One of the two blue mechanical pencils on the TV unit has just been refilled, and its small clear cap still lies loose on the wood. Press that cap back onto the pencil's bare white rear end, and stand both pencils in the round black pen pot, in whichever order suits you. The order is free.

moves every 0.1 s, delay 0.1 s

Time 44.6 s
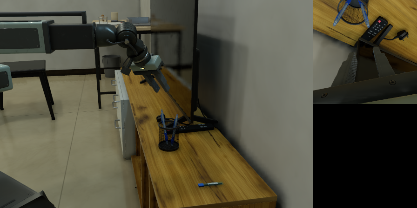C519 R503578520545581537420519557034e448524493

R500476500e499479500
R500479500e501479502
R500486500e502484502
R500494500
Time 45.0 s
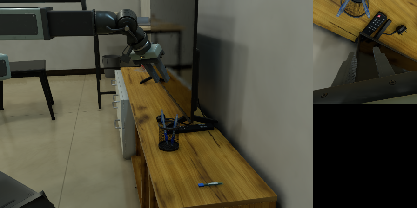C519 R503570520544582536420518557034e449515493

hold
hold
hold
hold
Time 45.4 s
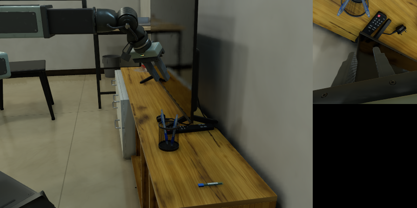C519 R503570520544582536420518557034e449515493

hold
hold
hold
hold
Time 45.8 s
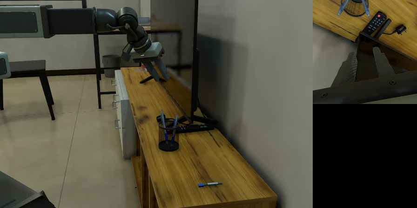C519 R503570520544582536420518557034e449515493

hold
hold
hold
hold
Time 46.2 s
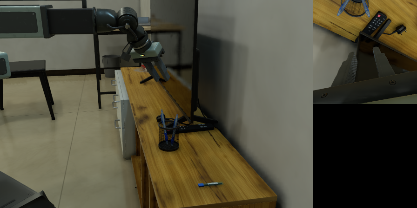C519 R503570520544582536420518557034e449515493

done
